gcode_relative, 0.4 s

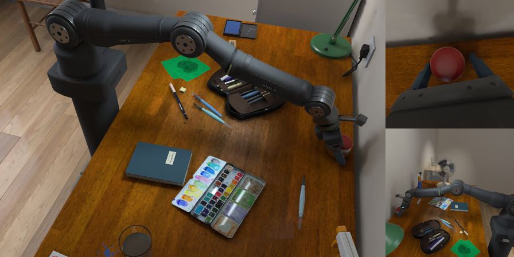R 79 905 20, -9 49 -87, 98 17 0, 92. Camera 884 644 903, -64 -17 -75, -27 96 1

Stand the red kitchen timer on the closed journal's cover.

G91 G1 X0.0 Y0.0 Z0.0 A0.0 B0.0 C0.0 S57.6
